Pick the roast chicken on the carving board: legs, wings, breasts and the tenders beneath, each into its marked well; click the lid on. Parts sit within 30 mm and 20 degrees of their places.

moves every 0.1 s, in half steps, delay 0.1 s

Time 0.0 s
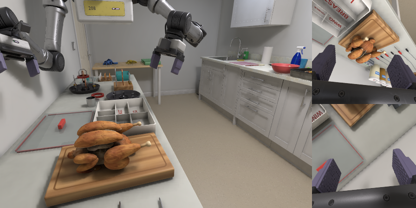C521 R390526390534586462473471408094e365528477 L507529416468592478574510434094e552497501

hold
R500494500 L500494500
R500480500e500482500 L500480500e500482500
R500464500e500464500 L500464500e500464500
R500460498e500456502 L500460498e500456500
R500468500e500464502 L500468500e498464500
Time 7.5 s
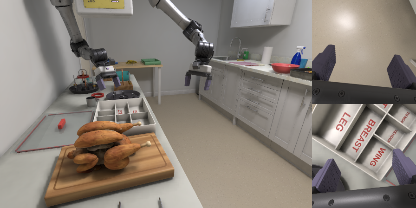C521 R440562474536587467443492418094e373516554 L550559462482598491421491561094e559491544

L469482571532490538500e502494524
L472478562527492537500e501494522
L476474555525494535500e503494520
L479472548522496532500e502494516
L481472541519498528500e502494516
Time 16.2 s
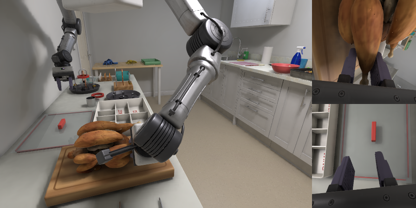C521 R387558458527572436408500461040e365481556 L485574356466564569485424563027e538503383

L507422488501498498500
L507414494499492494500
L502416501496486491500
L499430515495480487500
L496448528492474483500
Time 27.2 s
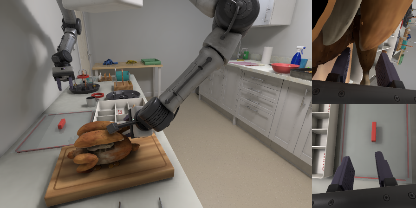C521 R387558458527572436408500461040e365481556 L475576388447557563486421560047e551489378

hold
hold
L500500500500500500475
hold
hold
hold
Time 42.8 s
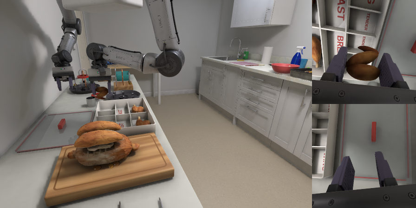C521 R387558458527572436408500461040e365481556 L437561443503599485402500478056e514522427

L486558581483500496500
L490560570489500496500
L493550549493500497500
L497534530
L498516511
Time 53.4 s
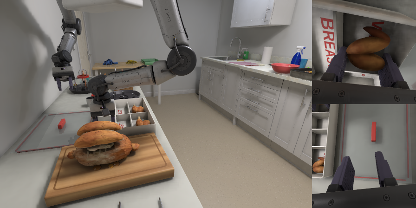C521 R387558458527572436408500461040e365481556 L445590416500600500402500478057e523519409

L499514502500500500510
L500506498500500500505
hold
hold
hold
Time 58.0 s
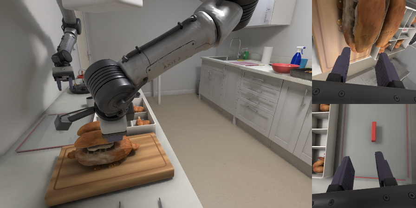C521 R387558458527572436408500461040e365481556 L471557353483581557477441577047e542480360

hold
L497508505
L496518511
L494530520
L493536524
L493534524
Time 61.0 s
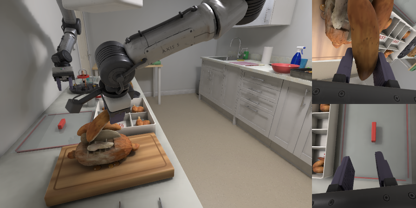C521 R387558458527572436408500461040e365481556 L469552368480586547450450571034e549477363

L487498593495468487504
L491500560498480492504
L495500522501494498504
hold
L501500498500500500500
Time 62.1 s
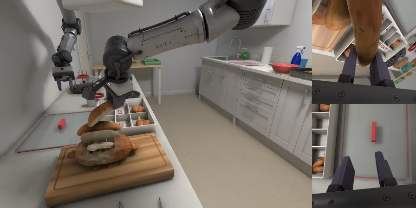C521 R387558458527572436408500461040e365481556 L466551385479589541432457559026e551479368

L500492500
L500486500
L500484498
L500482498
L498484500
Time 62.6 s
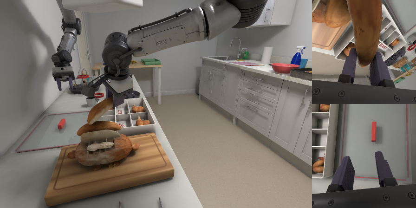C521 R387558458527572436408500461040e365481556 L466548385479589541432457559026e552478367

L500488500
L500492500
L500496500
hold
hold
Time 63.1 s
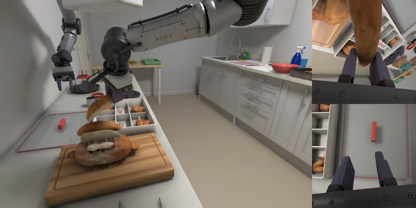C521 R387558458527572436408500461040e365481556 L466546385479589541432457559026e552477367

L498500511
L496500526500496502500
L493500547501490504500
L490502564501484506500
L485502584502476510500
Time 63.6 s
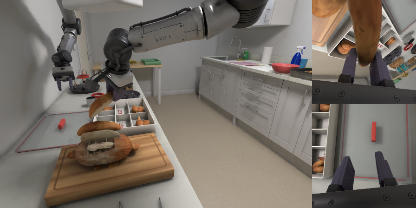C521 R387558458527572436408500461040e365481556 L464546392476588540430456556026e553478369

L484504596503472512500
L484504605503470512500
L482506605503470512500
L482508605503470512500
L482510605503472512500
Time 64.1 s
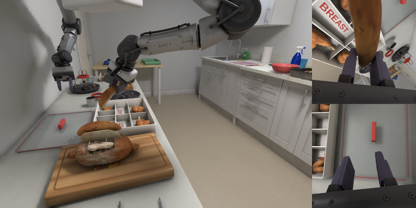C521 R387558458527572436408500461040e365481556 L460548419457584533423447535026e556487384

L484514605502472510500
L484516605502472510500
L483520603502472510500
L483524601502472510500
L484530598503472512500
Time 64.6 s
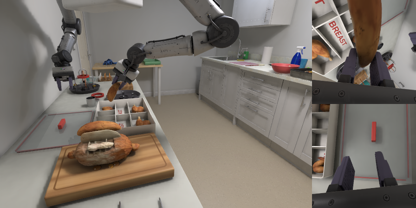C521 R387558458527572436408500461040e365481556 L454552447442579522422439512026e559495417

L486536596503470512500
L486546588500472510500
L486554581502476508500
L491558566501484506500e461488596
L495556548500490502500e462496565
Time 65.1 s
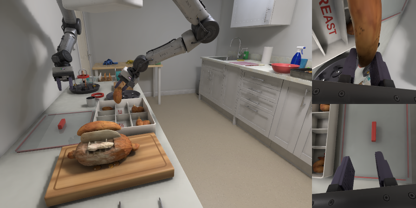C521 R387558458527572436408500461040e365481556 L450564471431572508427432492026e553490455

L496544528
L499528513500498500500
L500514502
L500504502
hold
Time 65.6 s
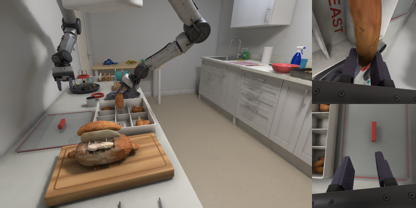C521 R387558458527572436408500461040e365481556 L450573477431572506428431489026e546491465

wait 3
L500500498
hold
L500498498
hold
hold
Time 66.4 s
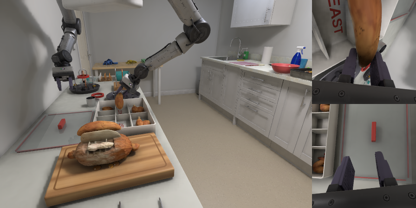C521 R387558458527572436408500461040e365481556 L450573476431572506428431489026e546491465

hold
L500508500499500502500
L500518500499498502500
L500530498499496504500
L500536500501496506500
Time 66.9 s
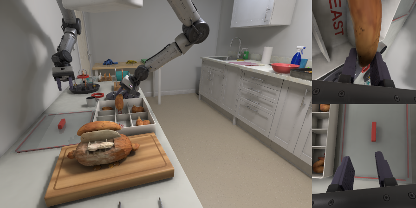C521 R387558458527572436408500461040e365481556 L449576476430571505429430489026e545491466

L500534498
L500530500
L500526500498500500500
L500520500
L500514498
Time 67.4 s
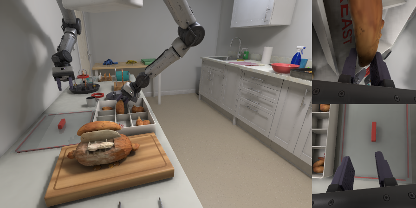C521 R387558458527572436408500461040e365481556 L449584476428569504431429488026e541494467

L500510500500500500510
L500506500500500500509
hold
hold
hold
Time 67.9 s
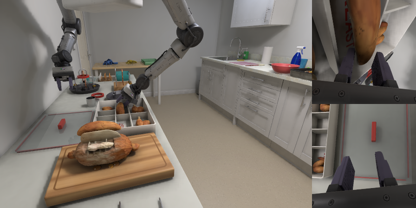C521 R387558458527572436408500461040e365481556 L449586476428569504431429488035e539495467

hold
hold
L502496500
L506494501
L512490499
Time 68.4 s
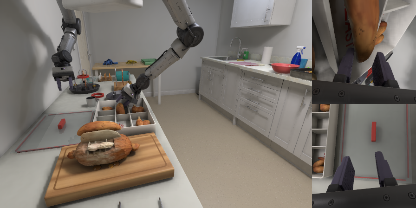C521 R387558458527572436408500461040e365481556 L450585476428569504431428488035e539495467

L516484498
L518482498
L518484500
L514488499
L510492500
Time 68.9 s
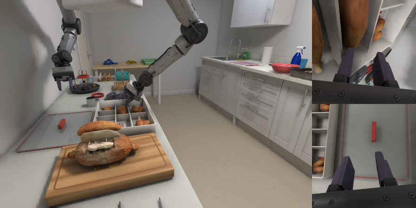C521 R387558458527572436408500461040e365481556 L454581476428569504431429488035e544492467

hold
hold
hold
hold
hold
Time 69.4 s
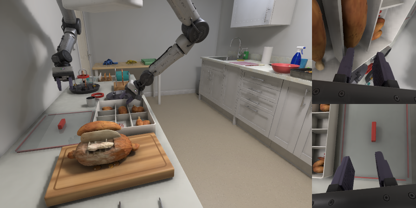C521 R387558458527572436408500461040e365481556 L455581476428569504431429488035e545491467

L502494500
L506486499
L510470500
L510458500
L509450494497504497500
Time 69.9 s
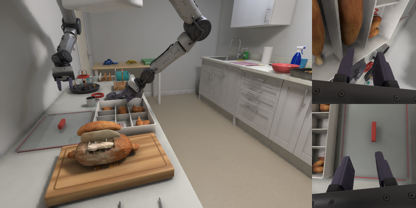C521 R387558458527572436408500461040e365481556 L456576476428569504431429488035e547488467

L505450486492510492500
L503460477486516485500e528500461
L503470469483520479512
L502478458482522477500
L504482454482522477500
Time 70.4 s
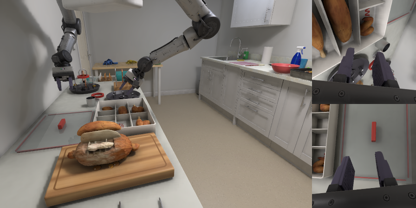C521 R387558458527572436408500461040e365481556 L458565470438578505422438504035e555486459

L504484448480522478500
L505484441480522476500
L503486434480524476500
L502486430480524476500
L503488425480522476500
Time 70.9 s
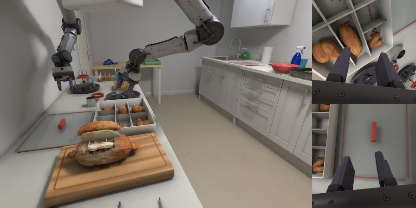C521 R387558458527572436408500461040e365481556 L459561454457590501414459532047e556492446

L504488423482522476500
L503488417482522477500e483532446
L504490415480522478500e481532445
L504490415480522476500e477530448
L504490415480522476500
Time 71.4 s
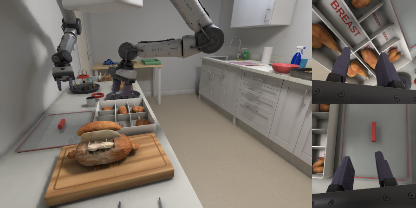C521 R387558458527572436408500461040e365481556 L460558433477597491417485555047e552500433

L502492413480524476500
L504494415480524476500
L503494417480522476500
L503496419480522476500
L504496421480522478500
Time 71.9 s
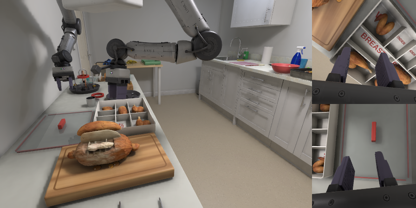C521 R387558458527572436408500461040e365481556 L461556410496597477431514571047e545507419

L505498425480522478500
R500500500 L504498429480522476500
L501500434480522476500e477506448
L502502440480524476500
L504504446480524476500
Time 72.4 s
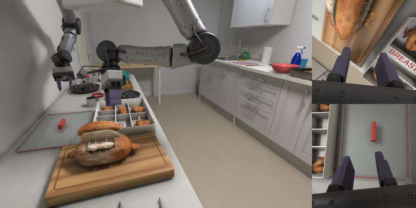C521 R387558458527572436408500461040e365481556 L462555390510591459453541579047e540509406

L504506454482520477500
L503508460485518481500
L503508470489514486500
L502508483492510492500
L500504492
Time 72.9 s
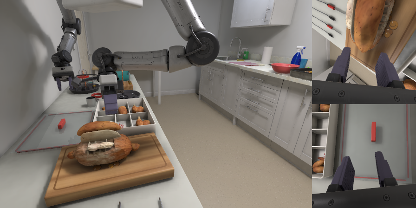C521 R387558458527572436408500461040e365481556 L463557380517582445476558578047e536510397

hold
hold
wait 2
L503508495
L504518489
L506528480
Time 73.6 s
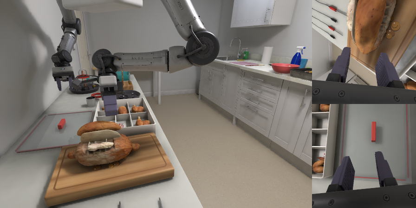C521 R387558458527572436408500461040e365481556 L464558379516581444477559578047e536509397

L507534476
L509534475
L506528480
L503518487
L503510493
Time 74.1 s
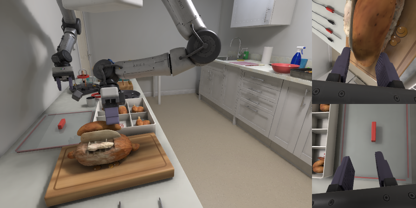C521 R387558458527572436408500461040e365481556 L465566373517581444477559577047e537509395

hold
L502502500
L500502500500500500486
hold
hold
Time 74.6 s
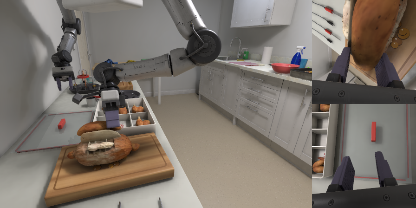C521 R387558458527572436408500461040e365481556 L466568372517581444477559577047e537509395

hold
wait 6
L500500502
hold
hold
L499496506500500500504
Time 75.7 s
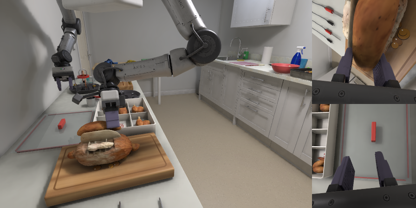C521 R387558458527572436408500461040e365481556 L466568372517581443477559577037e537509395

L498490509
L496478517502496501500
L493472524503494503500
L493470532505484505500
L494472534506474509500
